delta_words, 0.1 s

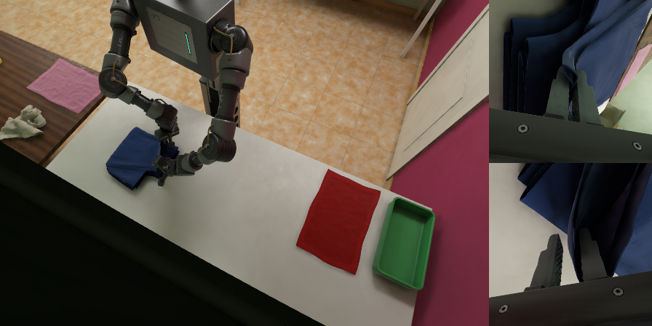R -398 1204 745, -27 96 10, -81 -17 -57, 20. L -439 1218 610, -69 62 38, -55 -79 28, 6. Base. Camera 1272, 1 89 45, 100 -1 0

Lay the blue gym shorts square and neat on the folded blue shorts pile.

R right 9 up 17 near 4 tipnear 1 L right 0 tipaway 0 close 2 B500500500
